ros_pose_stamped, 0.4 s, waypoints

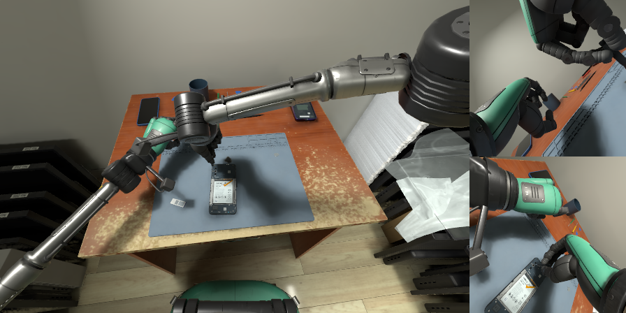R 460 69 842, -7 -23 -97, 94 31 -14, 1, tips 13 35 124, 21 50 123, 4 52 123, -9 33 67, -19 34 62. L 574 161 824, 74 -24 -63, -53 37 -76, 11, tips 17 -29 106, 18 -65 108, 7 -44 74, -10 -40 66, -21 -39 60. Base. Head 0 44. Camera 148 0 1257, 60 0 -80, 0 -100 0
right_pose: {position: {x: 0.4600, y: 0.0687, z: 0.8417}, orientation: {x: 0.578, y: 0.807, z: -0.116, w: 0.039}}
right_gripper: {position: 0.0005}
right_thumb: {thumb_x: 0.0131, thumb_y: 0.0353, thumb_z: 0.1244}
right_index: {index_x: 0.0210, index_y: 0.0497, index_z: 0.1227}
right_middle: {middle_x: 0.0041, middle_y: 0.0520, middle_z: 0.1230}
right_ring: {ring_x: -0.0087, ring_y: 0.0328, ring_z: 0.0672}
right_little: {little_x: -0.0195, little_y: 0.0338, little_z: 0.0622}
left_pose: {position: {x: 0.5741, y: 0.1614, z: 0.8244}, orientation: {x: -0.460, y: 0.777, z: -0.322, w: 0.283}}
left_gripper: {position: 0.0106}
left_thumb: {thumb_x: 0.0174, thumb_y: -0.0286, thumb_z: 0.1063}
left_index: {index_x: 0.0178, index_y: -0.0648, index_z: 0.1078}
left_middle: {middle_x: 0.0065, middle_y: -0.0436, middle_z: 0.0740}
left_ring: {ring_x: -0.0096, ring_y: -0.0400, ring_z: 0.0659}
left_little: {little_x: -0.0209, little_y: -0.0392, little_z: 0.0597}
base: {forward: 0.0000, left: 0.0000, turn_left: 0.000}
head: {pan: 0.003, tilt: 0.766}

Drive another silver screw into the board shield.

right_pose: {position: {x: 0.4609, y: 0.0678, z: 0.8414}, orientation: {x: 0.609, y: 0.784, z: -0.118, w: 0.035}}
right_gripper: {position: 0.0000}
right_thumb: {thumb_x: 0.0122, thumb_y: 0.0384, thumb_z: 0.1237}
right_index: {index_x: 0.0209, index_y: 0.0490, index_z: 0.1226}
right_middle: {middle_x: 0.0044, middle_y: 0.0500, middle_z: 0.1225}
right_ring: {ring_x: -0.0088, ring_y: 0.0320, ring_z: 0.0678}
right_little: {little_x: -0.0190, little_y: 0.0334, little_z: 0.0625}
left_pose: {position: {x: 0.5741, y: 0.1613, z: 0.8244}, orientation: {x: -0.460, y: 0.778, z: -0.322, w: 0.283}}
left_gripper: {position: 0.0111}
left_thumb: {thumb_x: 0.0173, thumb_y: -0.0280, thumb_z: 0.1065}
left_index: {index_x: 0.0180, index_y: -0.0647, index_z: 0.1078}
left_middle: {middle_x: 0.0065, middle_y: -0.0437, middle_z: 0.0742}
left_ring: {ring_x: -0.0096, ring_y: -0.0400, ring_z: 0.0658}
left_little: {little_x: -0.0206, little_y: -0.0393, little_z: 0.0598}
base: {forward: 0.0000, left: 0.0001, turn_left: 0.000}
head: {pan: 0.004, tilt: 0.766}
